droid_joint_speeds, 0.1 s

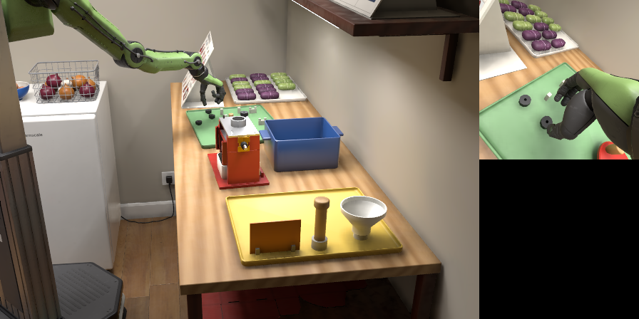R joints 40 6 42 -45 17, 694 -228 84, 3 10 -99, 95 -30 0, 44, tips 15 17 124, 24 76 125, 6 76 125, -10 40 66. Torso joints 903. Base. Camera -868 -1678 763, 70 58 -40, 64 -77 -1

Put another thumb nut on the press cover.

[0.01, 0.01, 0.02, -0.02, 0.00, 0.54, 0.000, 0.000, 0.000, 0.000, 0.000, 0.000, 0.000, 0.000, 0.000, 0.000, 0.000, 0.000, -0.090, 0.000, 0.000, 0.00]
